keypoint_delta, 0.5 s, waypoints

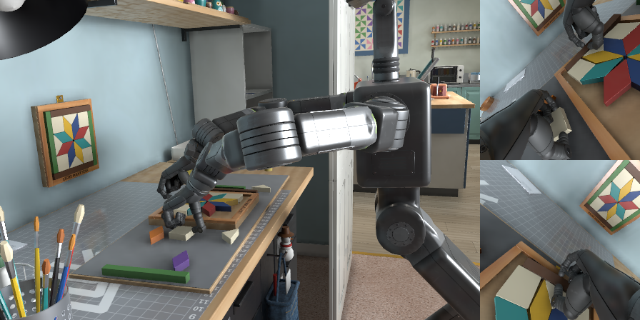R -205 388 1220, 0 100 -2, -97 0 24, 7, tips 17 31 107, 20 61 108, 6 45 63, -10 43 56, -22 42 51. L -159 414 1031, 0 100 0, 93 0 -37, 28, tips 16 -18 107, 16 -76 108, 6 -44 71, -10 -40 62, -21 -40 56. Base. Camera 1302, -1 22 98, 100 4 0

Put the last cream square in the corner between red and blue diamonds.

R500502500505499499495499501t500496500i500503500m500500500r500500500l501499500 L500499500486500506514500494t501488497i502512496m500500494r500499494l500499496 B500500500
